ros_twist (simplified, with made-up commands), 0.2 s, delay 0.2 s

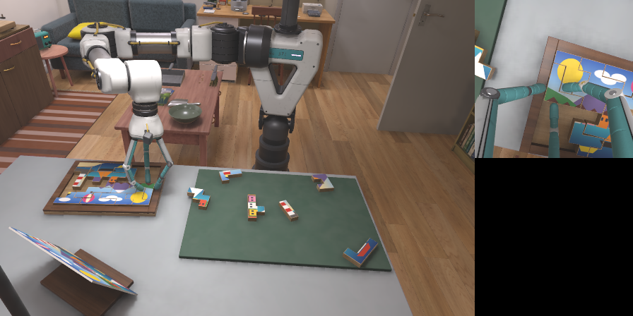R 493 -315 34, 16 -1 -99, -5 -100 0, 32, tips 0 -22 199, 20 11 199, -19 11 200. Base. Camera 1127 24 615, -81 -13 -58, -18 98 4

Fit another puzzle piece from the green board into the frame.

twist: {linear: {x: 0.000, y: 0.050, z: 0.062}, angular: {x: 0.02, y: 0.15, z: -0.15}}
gripper: {position: 0.039}
thumb: {thumb_x: 0.000, thumb_y: 0.000, thumb_z: 0.000}
index: {index_x: 0.000, index_y: 0.000, index_z: 0.000}
middle: {middle_x: 0.000, middle_y: 0.000, middle_z: 0.000}
cmd_vel: {linear: {x: 0.000, y: 0.000}, angular: {z: 0.00}}
